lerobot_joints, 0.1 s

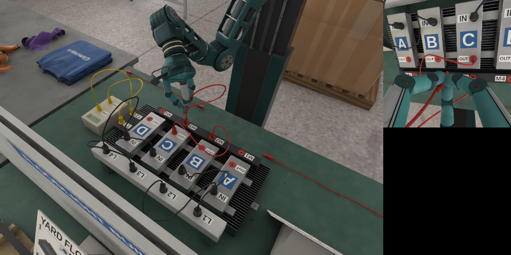R joints 25 19 118 59 -110 136, 462 -39 272, 11 22 -97, -56 -79 -25, 2, tips 0 -12 150, 1 0 149, -12 7 150. Torso joints 811. Base. Camera 902 279 769, -57 -36 -74, -56 83 3
{"j1.pos": 24.8, "j2.pos": 18.7, "j3.pos": 117.5, "j4.pos": 58.6, "j5.pos": -109.7, "j6.pos": 136.1, "grip.pos": 1, "thumb_x.pos": 0.0, "thumb_y.pos": -12.3, "thumb_z.pos": 150.2, "index_x.pos": 0.8, "index_y.pos": 0.4, "index_z.pos": 149.1, "middle_x.pos": -12.2, "middle_y.pos": 7.0, "middle_z.pos": 150.4, "t1.pos": 810.9, "forward.pos": 0.0, "left.pos": 0.0, "turn_left.pos": 0.0}

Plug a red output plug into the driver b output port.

{"j1.pos": 21.9, "j2.pos": 18.2, "j3.pos": 110.6, "j4.pos": 63.1, "j5.pos": -107.3, "j6.pos": 134.7, "grip.pos": 16, "thumb_x.pos": -1.0, "thumb_y.pos": 13.7, "thumb_z.pos": 132.2, "index_x.pos": -19.2, "index_y.pos": -9.6, "index_z.pos": 133.1, "middle_x.pos": 19.8, "middle_y.pos": -16.0, "middle_z.pos": 118.4, "t1.pos": 811.0, "forward.pos": 0.0, "left.pos": 0.0, "turn_left.pos": 0.0}
